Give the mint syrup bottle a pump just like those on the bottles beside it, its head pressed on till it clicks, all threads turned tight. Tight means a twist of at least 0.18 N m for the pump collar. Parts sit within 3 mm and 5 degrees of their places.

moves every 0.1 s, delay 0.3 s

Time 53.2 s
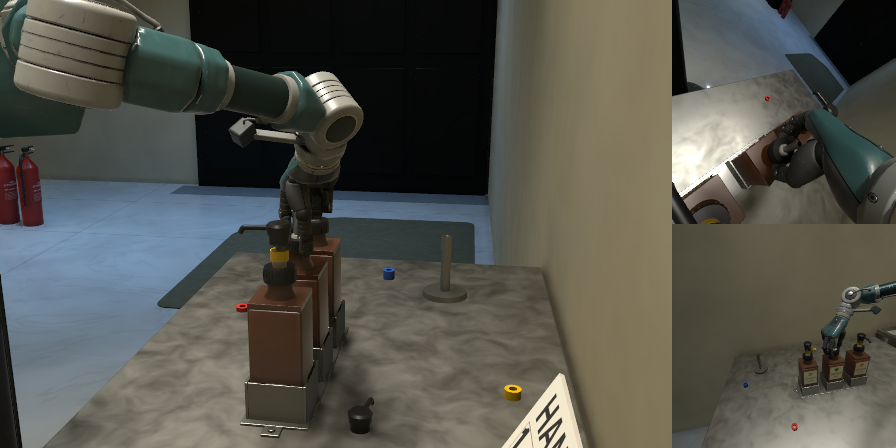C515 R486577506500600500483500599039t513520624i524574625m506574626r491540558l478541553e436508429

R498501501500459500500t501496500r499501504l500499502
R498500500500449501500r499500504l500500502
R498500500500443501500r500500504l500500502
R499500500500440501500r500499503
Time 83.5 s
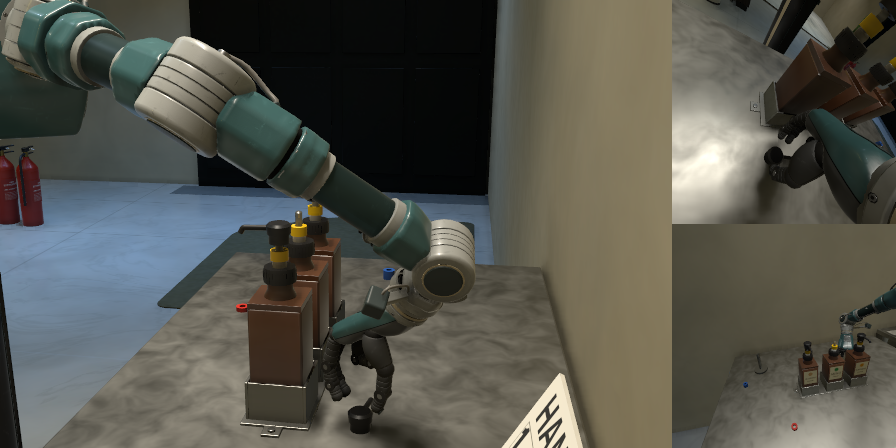C515 R507614465500600500424500565042t515518624i523575626m506576626r490540566l478539560e461520447

Rt500501500i500497500m500498500r499500500l501500500
Rt500501500i500498500m500498500
Rt501516495i499490497m500491497r500500499l500500499
Rt503532487i498484494m499484493r501500497l500500497
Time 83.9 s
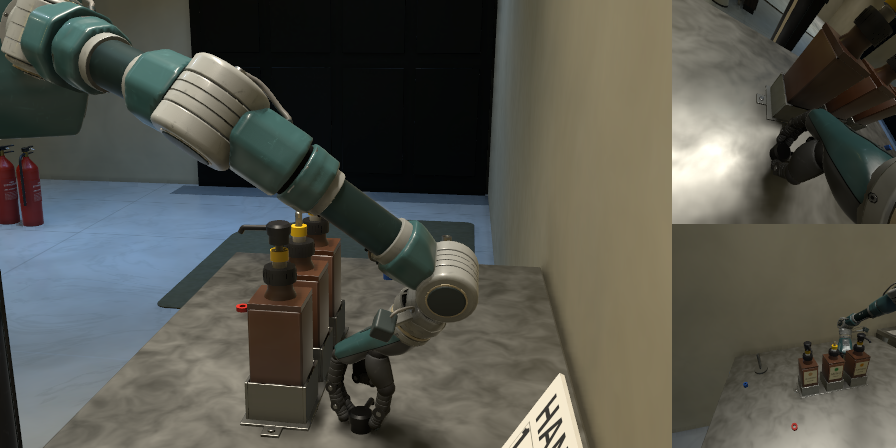C515 R508621465500600500421500561026t515527624i524567625m506568625r490540566l479539559e464525451

Rt504538483i498481493m499482492
R499498501t504535485i497482494r500500497
R500493501500497500500i497481494r500500497l501501498
R501485501500493500500t504533486i497482494l501501498
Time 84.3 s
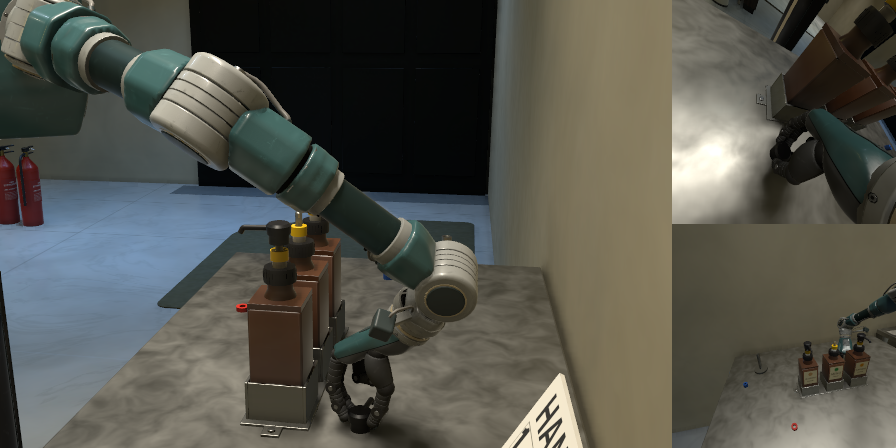C515 R508620465500600500421500562022t515529624i524565625m506566625r490540564l479539558e464525451

R504473503500487500500t503530488i498483494m500484494r500500497l501501498
R507461505500482500500t503527490i498485495m500486495r500500497l500500498
R510452508499477500500t502525491i497487495m500487495l500500498
R511447510499474500500t502523492i497488496m499488495r500501498l500500498e508477505
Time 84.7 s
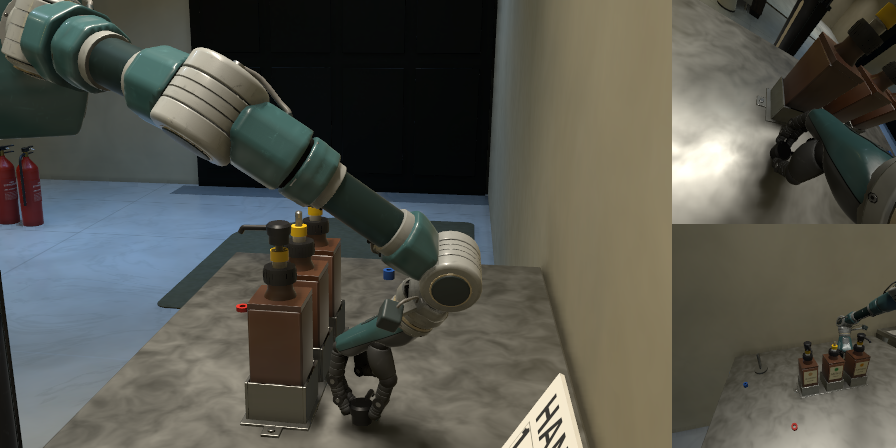C515 R508617465500600500417500556021t515529624i524565625m506566625r490540561l479540555e464523451

R510445514499473501500t502521493i498489497m499489496l500501498
R507445517499473501500t502520493r499501498
R502446519499473501500r499501499
R499446521500473500500t502520494l500501499
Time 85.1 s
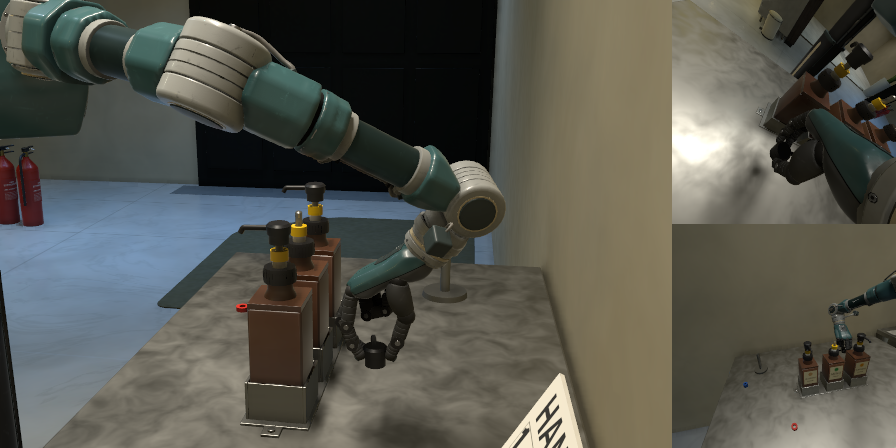C515 R513597468501600500403501525022t515529624i523565625m506566625r491540558l479540553e466515451

R494448525500473500500
R488450527499473501500t502522493i498488496r500502499e501477503
R483454530499473501500e501469505
R478457533499473501500e501465507
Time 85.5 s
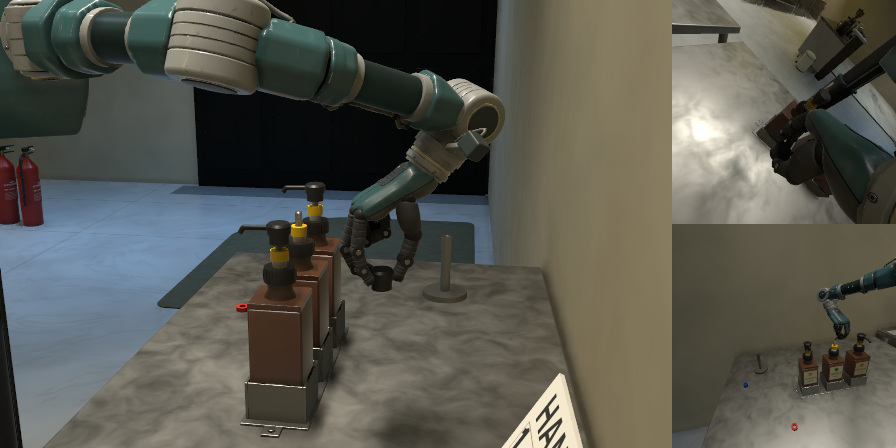C515 R513574476501600499401501486022t515528624i524565625m505566625r490541557l478541551e467507451

R471463534500473501500e500468507
R466470535500473501500e499471507
R461481535500474500500e500479507
R459492534500475500500e503487509
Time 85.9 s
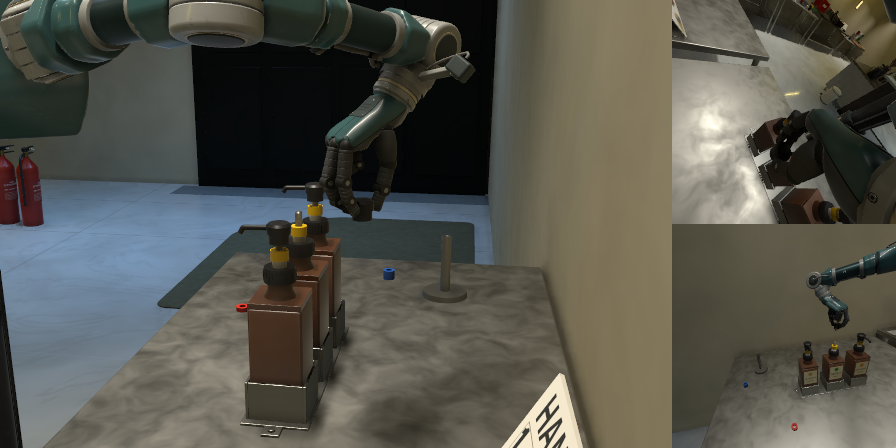C515 R506555489501600498414500449022t515528624i524565625m505566625r490543556l478542551e467495453

R466506527500478501500
R476516518500483501500
R486518510500488501500
R493514505501492500500
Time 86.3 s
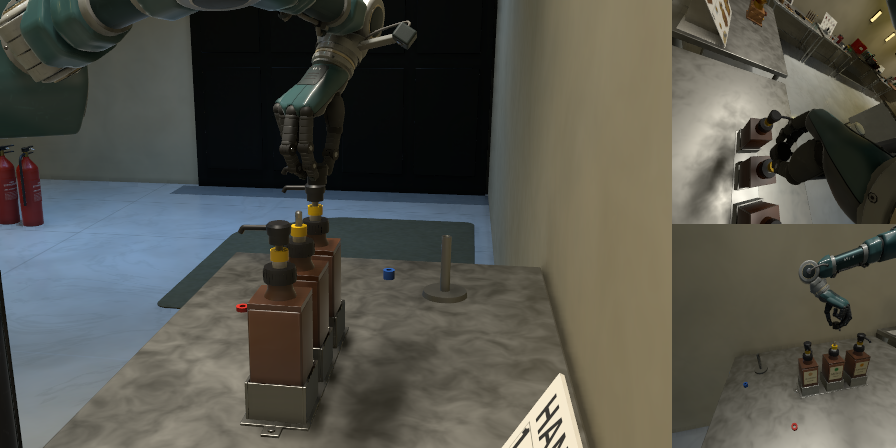C515 R490549502502600497439499421022t515528624i524565625m505566625r490543556l478542551e467485456

R497509502501495500500
R498505501
R498502501500499500500
hold
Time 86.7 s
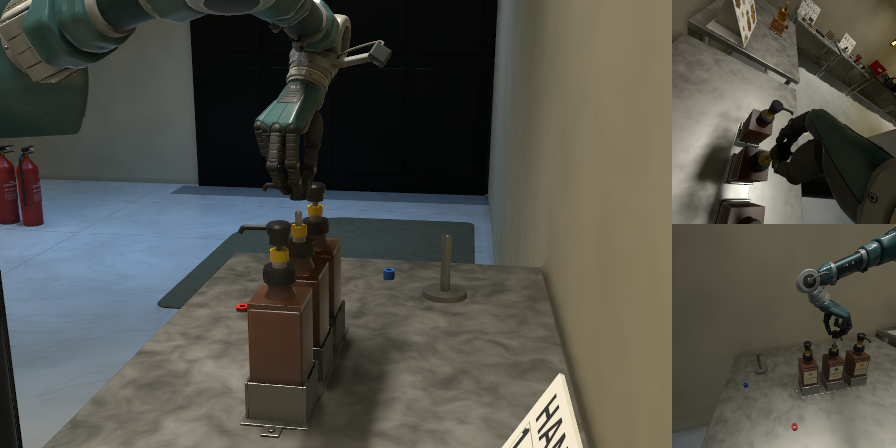C515 R486556506502600498452499412022t515528624i524565625m505566625r490543556l478542551e469486459

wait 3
R499501501
R499502501
R499503501499500501500
R498504500
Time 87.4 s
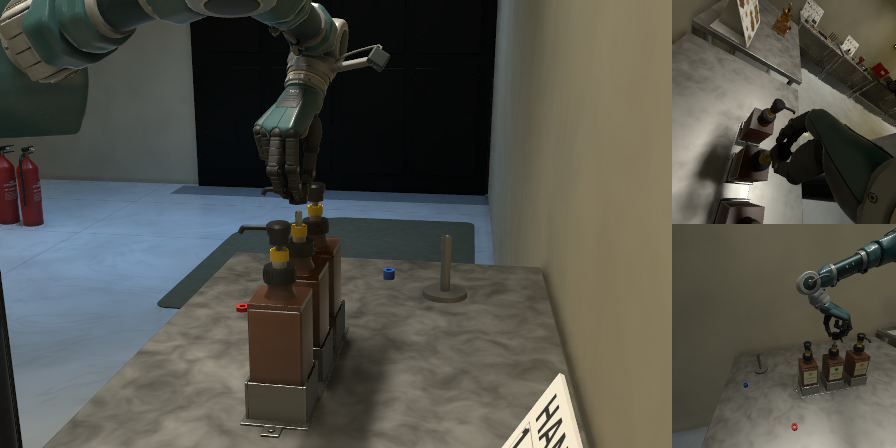C515 R486557506502600498454499411022t515528624i524565625m505566625r490543556l478542551e470487459

R498505500
R498505500500501500500
R499505501
R499505501500500500500
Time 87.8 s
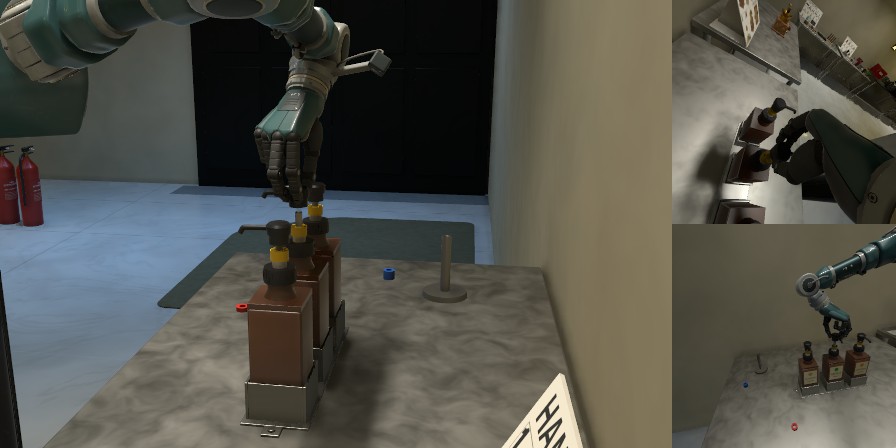C515 R486558506501600497454498411022t515528624i524565625m505566625r490543556l478542551e470487460

R499505501
R498506501
R498507501
R498506501t501523492i498487496m501489496
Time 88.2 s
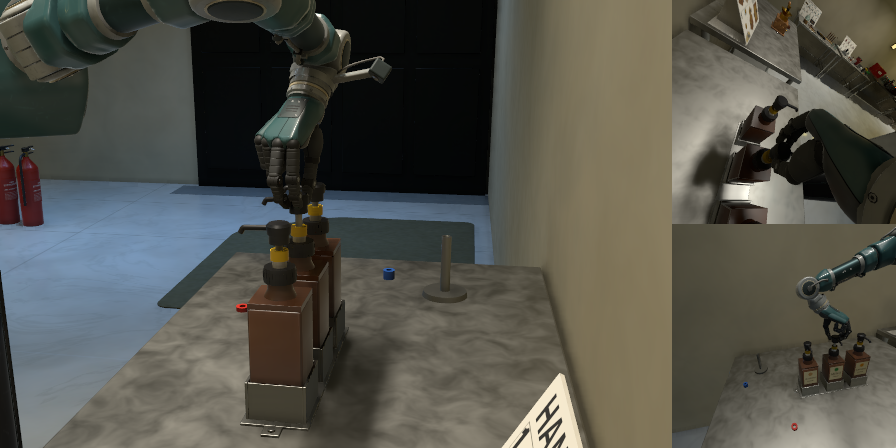C515 R486560506501600497453498412022t515528624i524565625m505566625r490543556l478542551e471488460

R498506501
R498507501t501525491m500488495
R499508500
R499509500
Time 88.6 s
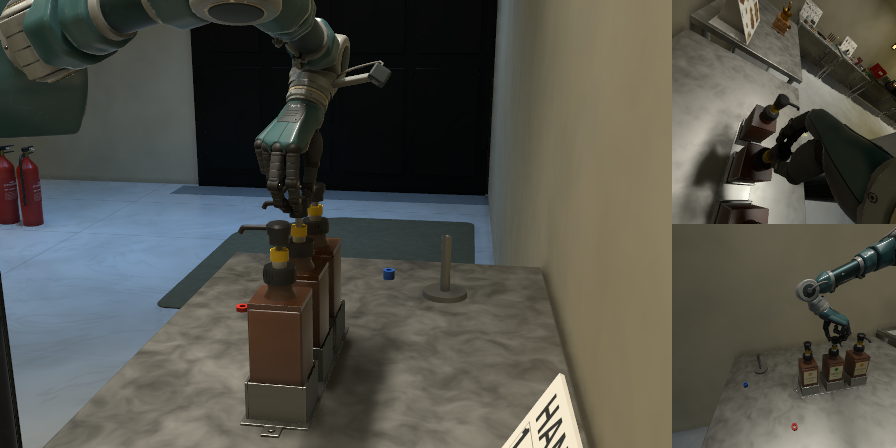C515 R486562506501600497453498412022t515528624i524565625m506565625r490543556l478542551e471489460

R498509501i497486495
R498507501
R498509501
R498510501t503527490i498486496m500487495
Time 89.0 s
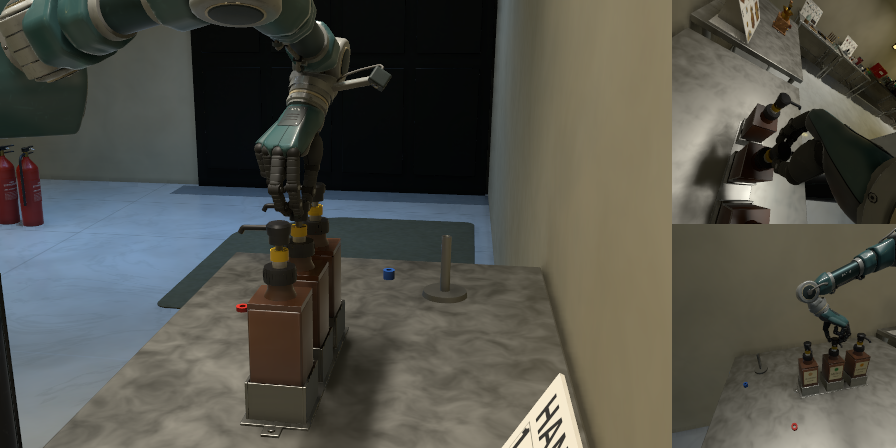C515 R486563506501600497453498412021t515529624i524565625m506565625r490543556l478542551e472489460

R499499501500500500500t503529489i498485496m500486495
hold
Ri498484495m499485494
hold
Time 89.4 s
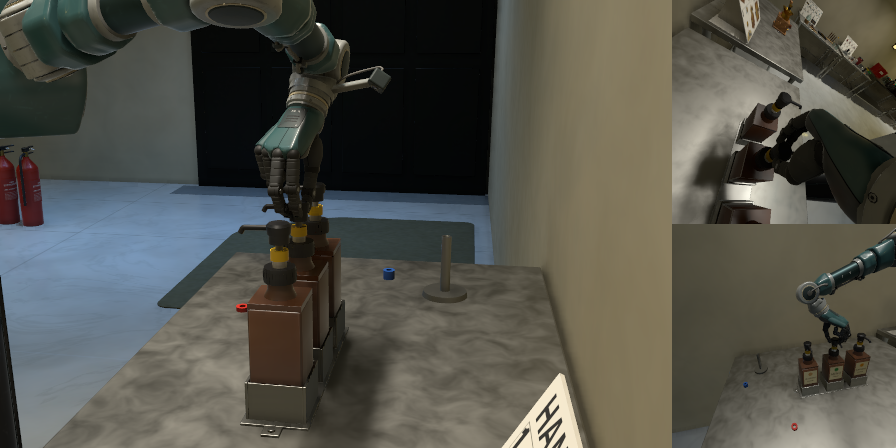C515 R486564506501600497454498411021t515529623i523565625m506565624r490543556l478542551e472490461

R498501501
hold
R498500501t503527490i498486495m500487495
R497499501t503525491i498487495m500488495
R497498501t503523492i498488496m500488496
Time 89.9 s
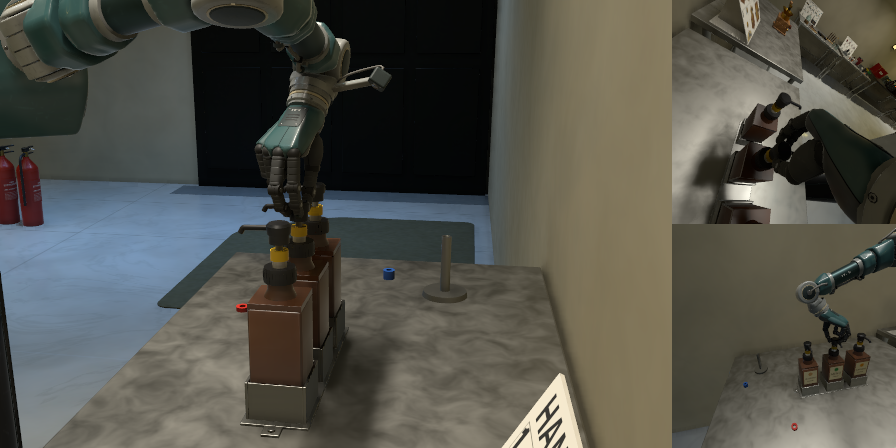C515 R486563506501600497454498411021t515529624i524565625m505566625r490543556l478542551e472489460

Rm500489496
Rt502522493
Ri498489497
hold
Rt501517495i498492498m500492497
R499499500t500506499i499497499m500497499
Rt500499500i500500499m500501500
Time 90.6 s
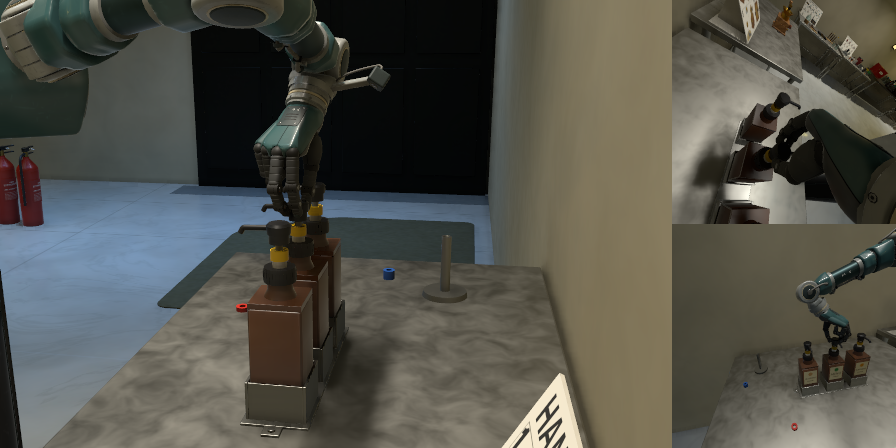C515 R486563506501600497454498411022t515528624i524565625m506566625r490543556l478542551e471489460

R499500501t500499500i500501500m500501500
Rt500499500i500502500m500502500
Rt500498500i500502500m500502500
R498499501t500494500i500505500m500506500r500499501l500499501
R498495500t500491500i500510500m500509500r500500503
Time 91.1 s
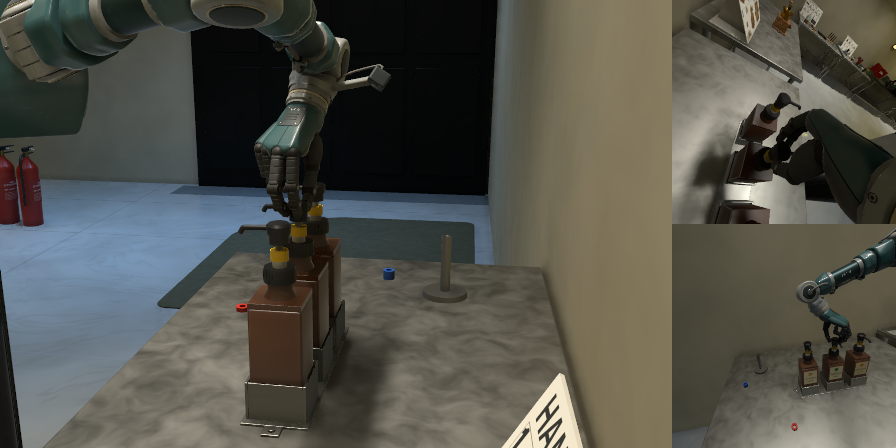C515 R486563506501600497454498411026t515526624i524567625m506567625r490543556l478542551e471489460

R499488500i500508500m500507500r500499504l501498505
R499478500r500497504l500499504
R499469501r500498506l501498504
R499465501r500500504l501498503
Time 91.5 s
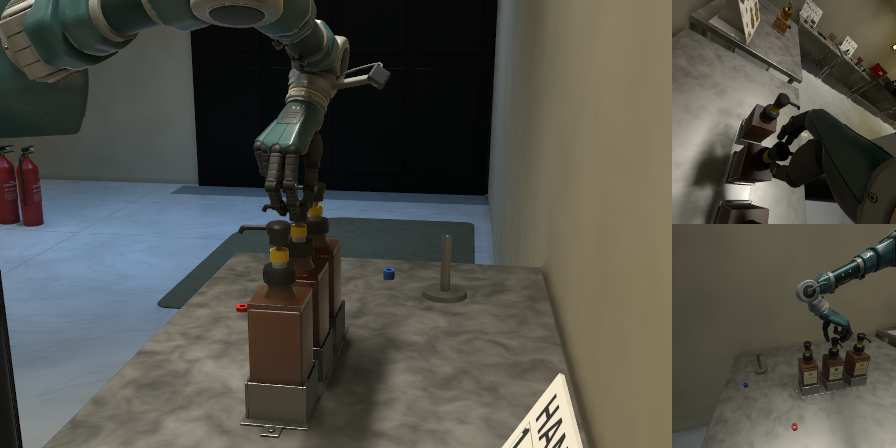C515 R486562506501600497454498411040t515520624i524574625m506575625r490543558l478541552e471489460

R499465501i499499500r500501504l501499503e493483498
R499474501r500500502e493481499
R499483501e495485501
R499492501r500499501l500501501
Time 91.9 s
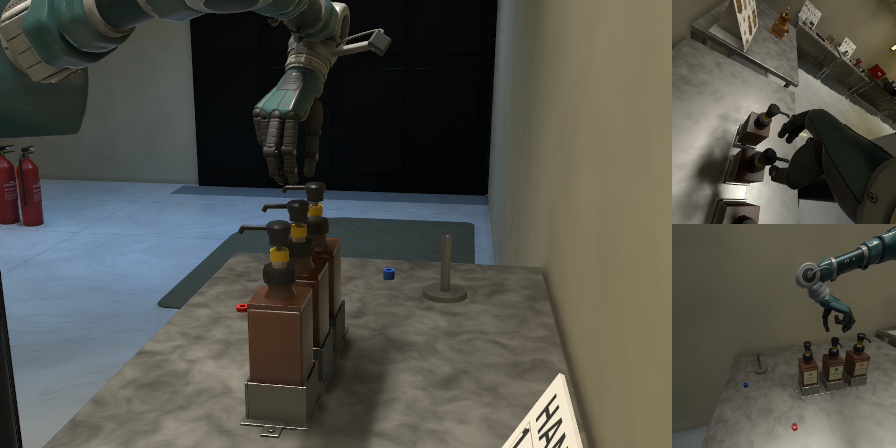C515 R486549506501600497454498411045t515517624i524577625m506576625r490541564l479538557e469486458

hold
hold
Rl500500501
hold
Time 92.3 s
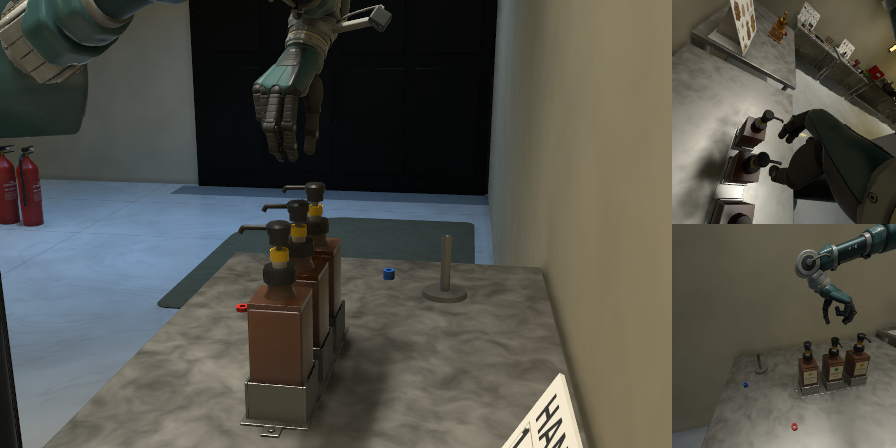C515 R486543506501600497454498411044t515517624i523576625m506576625r490540566l479539559e467480459

hold
hold
hold
hold
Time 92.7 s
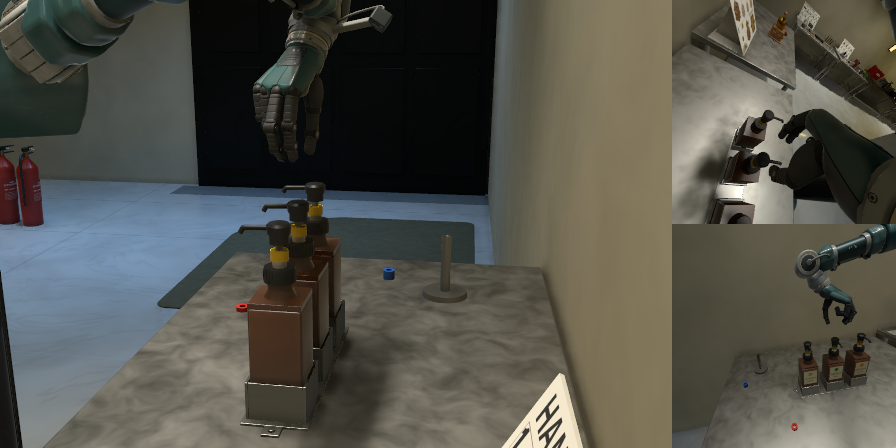C515 R486543506501600497454498411044t515517624i523576625m506576625r490540566l478539560e467480459

hold
hold
hold
hold
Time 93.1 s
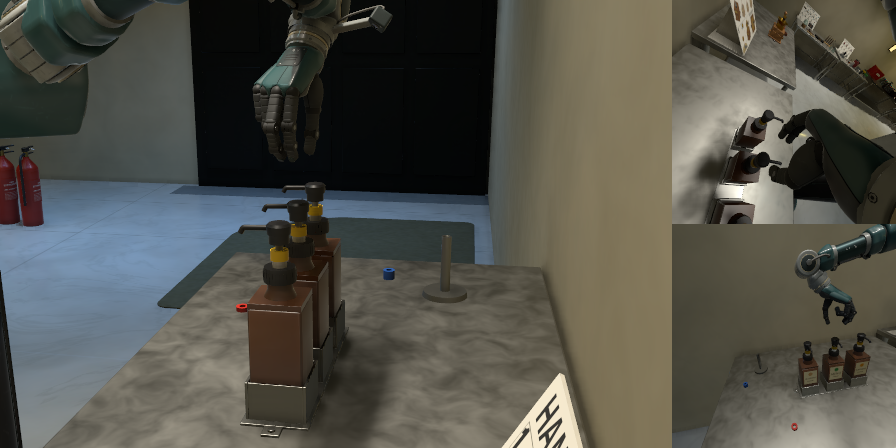C515 R486543506501600497454498411044t515517624i523576625m506576625r490540566l478539560e467480459

done
